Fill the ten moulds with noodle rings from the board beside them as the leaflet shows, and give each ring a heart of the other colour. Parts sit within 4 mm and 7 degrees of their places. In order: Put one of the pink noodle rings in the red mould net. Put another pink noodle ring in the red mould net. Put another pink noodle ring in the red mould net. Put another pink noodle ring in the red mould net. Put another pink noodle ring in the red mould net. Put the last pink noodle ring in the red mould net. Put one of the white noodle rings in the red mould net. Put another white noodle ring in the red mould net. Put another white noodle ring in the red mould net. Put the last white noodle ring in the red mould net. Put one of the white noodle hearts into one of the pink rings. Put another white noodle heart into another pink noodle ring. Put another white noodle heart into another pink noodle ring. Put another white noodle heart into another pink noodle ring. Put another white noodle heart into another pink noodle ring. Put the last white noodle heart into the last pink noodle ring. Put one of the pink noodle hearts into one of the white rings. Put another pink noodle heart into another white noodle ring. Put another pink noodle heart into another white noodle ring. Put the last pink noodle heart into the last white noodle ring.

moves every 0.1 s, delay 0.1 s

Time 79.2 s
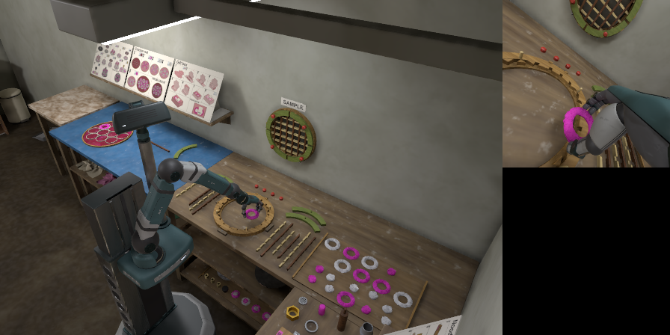C536 R492819593500600500583500555066t515507625i524588626m506589626e413709537

B492500500
R499500500 B488500500
B484500500
B480500500
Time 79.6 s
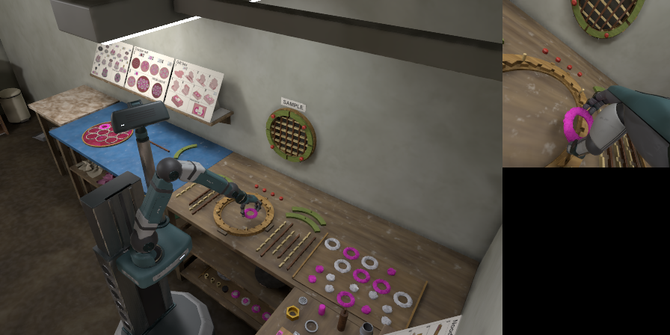C536 R488819596500600500583500555066t515507625i524588626m506589626e410709540

B476500500
B472500500
B468500500
B465500500
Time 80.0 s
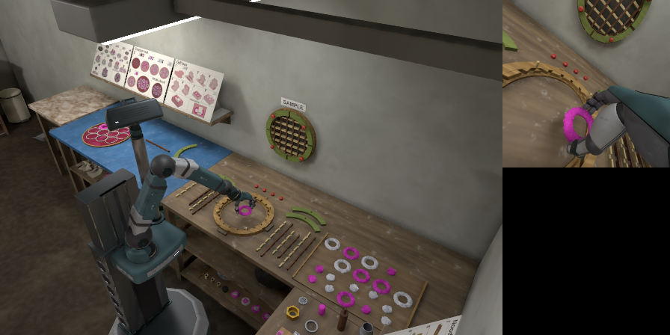C536 R479819603500600500583500555066t515507625i524588626m506589626e400709547

B462500500
B458500499
B454500499
B451500500
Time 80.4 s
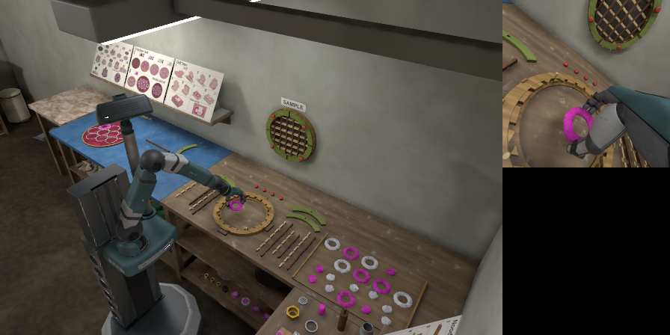C536 R466819612500600500583500555066t515507625i524588626m506589626e386709558

B448500500
B445500500
B442500500
B440500500
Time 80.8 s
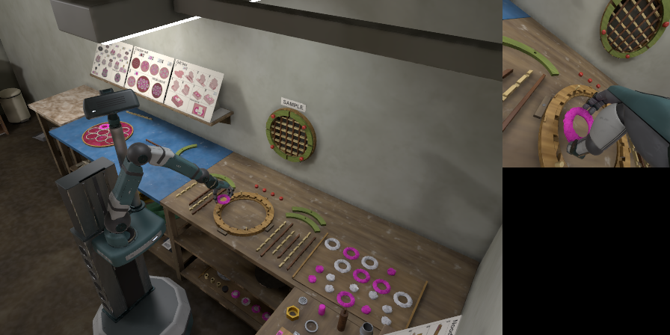C536 R448819626500600500583500555066t515507625i524588626m506589626e367709572

B437500499
B434500499
B433500500
B432500500
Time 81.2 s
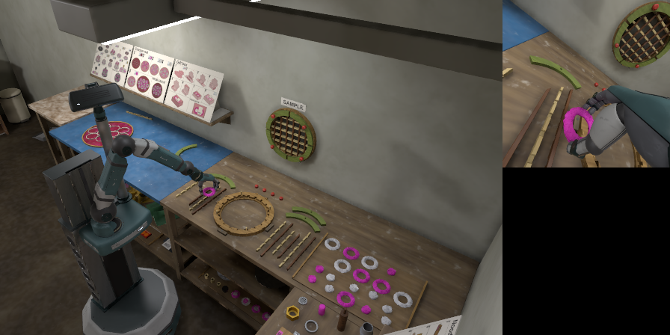C536 R423819645500600500584500555066t515507625i524588626m506589626e345709589

B429500499
B428500499
B427500500
B426500500
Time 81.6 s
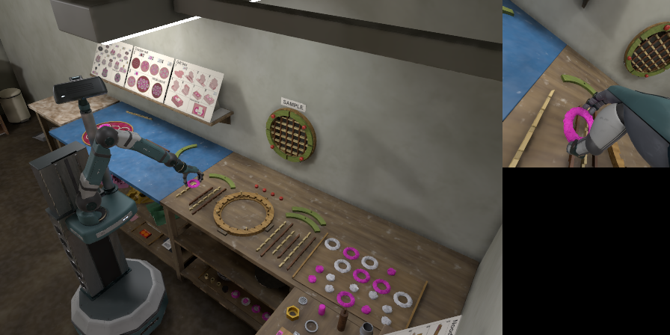C536 R401819662500600500584500555066t515507625i524588626m506589626e320709608

B425500500
B424500500
B424500499
B425500499
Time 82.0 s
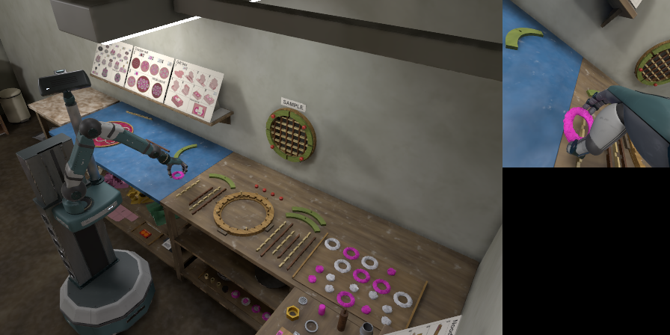C536 R375819682500600500584500555066t515507625i524588626m506589626e294709628

B425500499
B424500500
B424500500
B426500500
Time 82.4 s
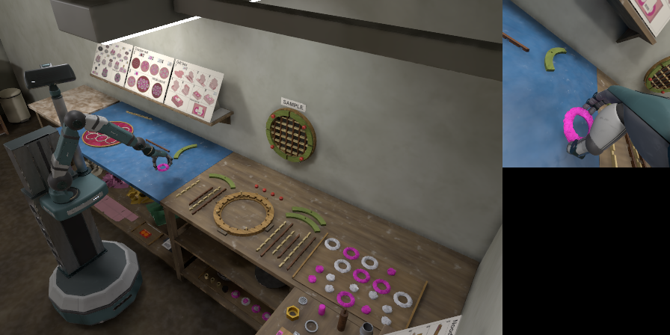C536 R349819701500600500584500555066t515507625i524588626m506589626e267709648

B427500499
B428500499
B429500500
B431500500
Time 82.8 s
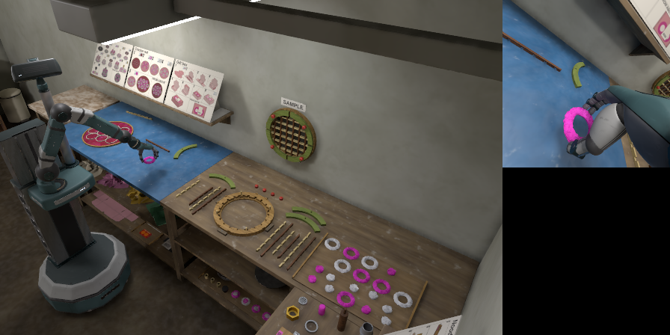C536 R321819723500600500584500555066t515507625i524588626m506589626e243709667

B433500500
B435500499
B437500500
B440500500
